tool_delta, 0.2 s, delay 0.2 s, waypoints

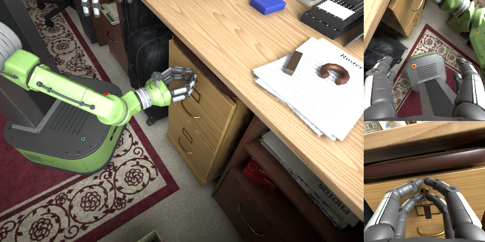R 52 493 506, 84 0 55, 54 13 -83, 1, tips 18 -10 146, 18 7 147, -18 9 147, -18 -8 147. L -195 355 655, 8 97 -23, -44 -17 -88, 126, tips 18 74 147, 18 -74 147, -18 -74 147, -18 74 147. Camera 736, 4 82 57, 100 -5 0

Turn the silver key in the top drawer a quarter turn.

R500504500500500527499t500504501i500498500m500499499r500503500 L500500500500500500500
